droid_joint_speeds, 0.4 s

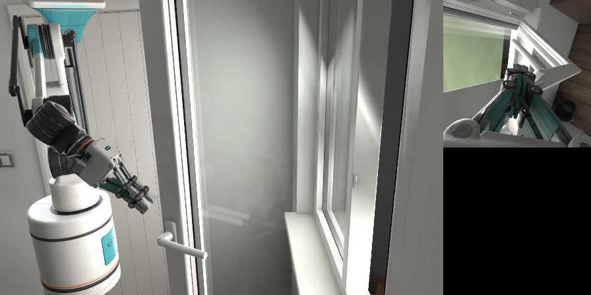R joints 63 12 116 42 67 -155, 458 -495 1520, 73 -6 -68, -68 10 -73, 0. Torso joints 446. Camera 696 -1189 1849, -9 95 -29, 100 8 -5

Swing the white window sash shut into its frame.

[0.03, 0.10, 0.02, 0.16, 0.19, -0.04, 1.00, 0.000]
